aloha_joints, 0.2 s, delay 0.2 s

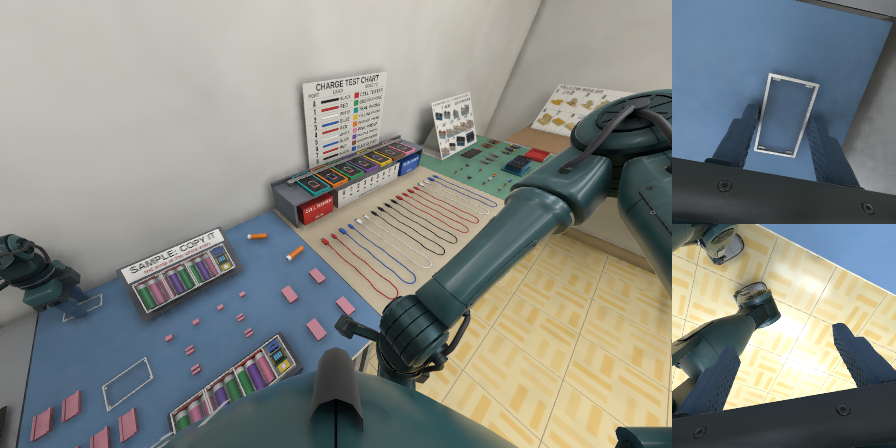R joints 105 18 -130 139 -109 56 -135, 232 -89 87, 1 1 -100, 98 -22 0, 86. L joints 72 63 -112 32 -61 63 -88, 415 670 14, 1 1 -100, 79 61 2, 47. Torso joints 427. Base. Head 0 41. Camera 113 0 562, 75 0 -66, 0 -100 0
[1.262, 1.091, -1.951, 0.564, -1.065, 1.099, -1.537, 0.43, 1.837, 0.312, -2.276, 2.427, -1.905, 0.975, -2.362, 0.79, 0.427, 0.000, 0.000, 0.000, 0.000, 0.721]

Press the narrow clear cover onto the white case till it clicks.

[1.305, 1.124, -1.963, 0.620, -1.097, 1.107, -1.508, 0.35, 1.837, 0.312, -2.277, 2.429, -1.906, 0.975, -2.361, 0.79, 0.427, 0.000, 0.000, 0.000, -0.002, 0.720]
